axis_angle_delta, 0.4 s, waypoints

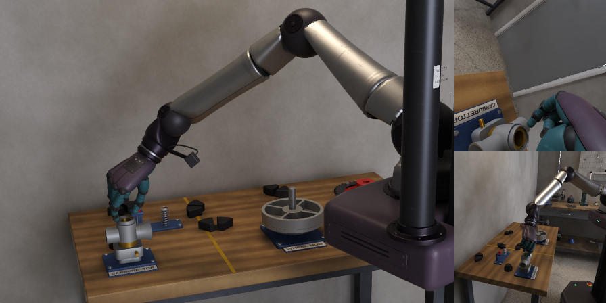R 652 295 940, 35 5 -94, -19 98 -2, 23, tips 16 20 124, 16 73 125, 6 44 69, -10 41 61, -21 40 56. Camera -779 991 1563, 79 -54 -30, -57 -82 -4

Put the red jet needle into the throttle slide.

position: 2.8 -2.0 2.4; rotation: 0.03 -0.02 -1.00 4.9; gripper: 1.6; thumb: -0.1 0.4 0.0; index: 0.0 -0.3 -0.1; middle: 0.0 -0.1 0.4; ring: 0.0 0.0 0.4; little: 0.0 0.0 0.3
